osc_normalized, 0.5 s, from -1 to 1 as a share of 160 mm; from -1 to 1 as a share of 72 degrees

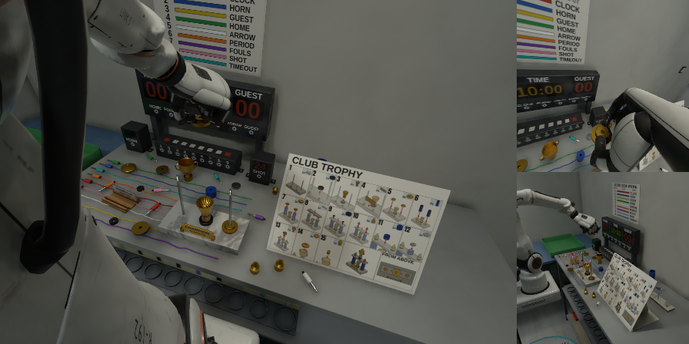R 537 172 341, 28 26 -92, 75 -66 4, 13, tips 25 42 154, 25 89 157, 9 64 89, -14 61 80, -31 59 73. Base. Camera 17 -106 634, 77 16 -62, 27 -96 8

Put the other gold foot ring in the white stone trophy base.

[-0.260, 0.152, 0.021, -0.002, -0.005, -0.327, 1.00, 0.000, 0.000, 0.000, -0.006, 0.005, 0.004, 0.000, 0.000, 0.000, 0.000, 0.000, 0.000, 0.002, 0.002, -0.008, 0.000, 0.000, 0.000]
